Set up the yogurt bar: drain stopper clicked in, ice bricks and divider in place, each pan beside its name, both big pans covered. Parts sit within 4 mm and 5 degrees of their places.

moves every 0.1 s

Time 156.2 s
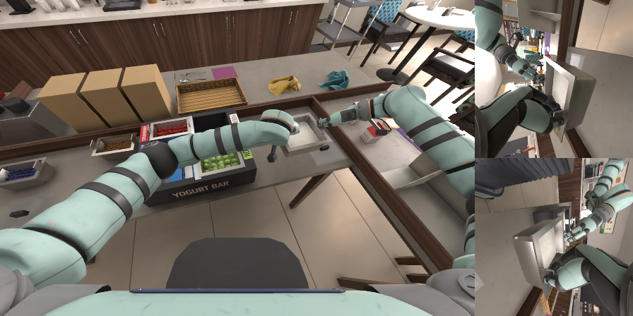C557 R580601354483577562403500474000t513534604i518544606m507544605e623570264 L540600343484577562403500475000t513466604i521456605m505456605e453579299 E500550

R499468498 L498469498
R499480498t505531482m498489494 L499480498
R499489499 L499490498
hold
hold
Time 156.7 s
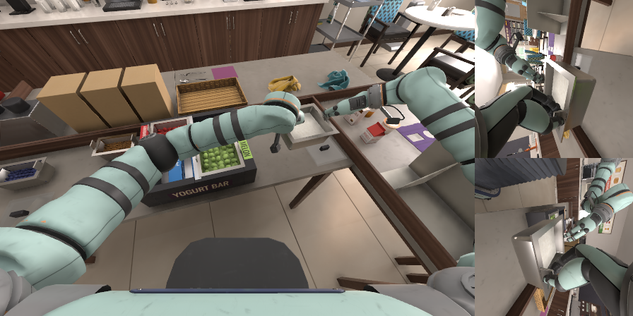C557 R579592354483577562403499474000t514534604i518544606m508544605e623566265 L540592343484577562403500474000t513466604i521456605m505456605e454575300 E500550

hold
R492497499 L492497500i495515492
R484497502 L483497503
R472497506 L471497506
R461497509 L461498509e465501502
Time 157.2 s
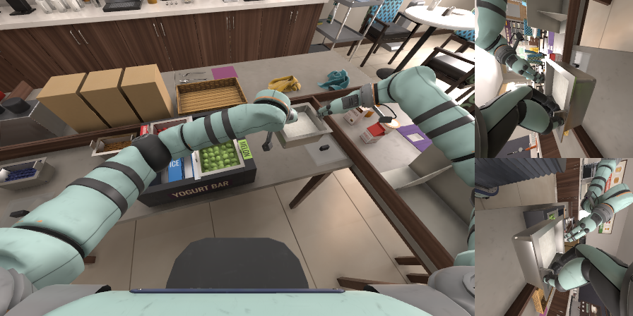C557 R575592355483577562403499474000t514534604i518544606m507544605e621567268 L535592345484577562403500475000t513466603i520456605m505456605e447576301 E500550

R454498510m497488493 L454498511
R452497511501501499500 L451498512500500500500
R452497511i497477487m498489494 L452498511
R453497510m500491495 L453497511
R453497510m501492496 L452497511500500500500
